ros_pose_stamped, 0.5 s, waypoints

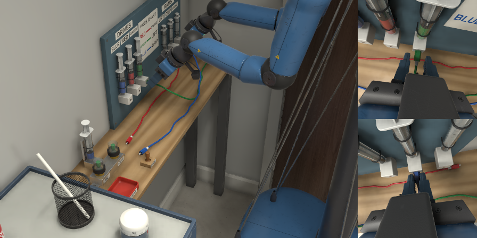R 584 -181 108, 59 1 -81, 1 -100 -1, 13. L 575 89 115, 63 0 -78, -1 -100 0, 32. Base. Camera -79 1339 976, 33 -74 -59, -91 -41 -1
right_pose: {position: {x: 0.5843, y: -0.1811, z: 0.1079}, orientation: {x: -0.951, y: -0.003, z: -0.308, w: 0.004}}
right_gripper: {position: 0.0134}
left_pose: {position: {x: 0.5754, y: 0.0895, z: 0.1150}, orientation: {x: 0.943, y: -0.003, z: 0.332, w: 0.001}}
left_gripper: {position: 0.0324}
base: {forward: 0.0000, left: 0.0000, turn_left: 0.000}

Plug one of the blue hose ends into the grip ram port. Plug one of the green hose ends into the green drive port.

right_pose: {position: {x: 0.5835, y: -0.1815, z: 0.1082}, orientation: {x: -0.945, y: -0.003, z: -0.326, w: 0.003}}
right_gripper: {position: 0.0004}
left_pose: {position: {x: 0.5798, y: 0.0893, z: 0.1118}, orientation: {x: 0.944, y: -0.003, z: 0.329, w: 0.001}}
base: {forward: 0.0008, left: 0.0000, turn_left: 0.001}
